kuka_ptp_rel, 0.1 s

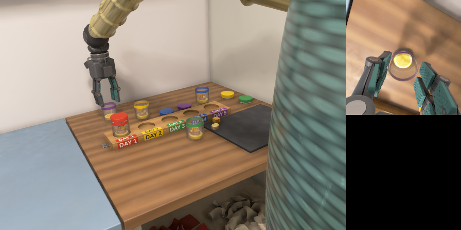R joints 110 -14 -12 49 18 -63 0, 1002 -92 82, 0 0 -100, 0 -100 0, 52. Torso joints 660. Base. Camera 16 326 447, 74 -54 -40, -61 -79 -8

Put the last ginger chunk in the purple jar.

PTP_REL {A1 1.32, A2 -0.18, A3 0.00, A4 2.20, A5 0.43, A6 0.76, A7 0.84}
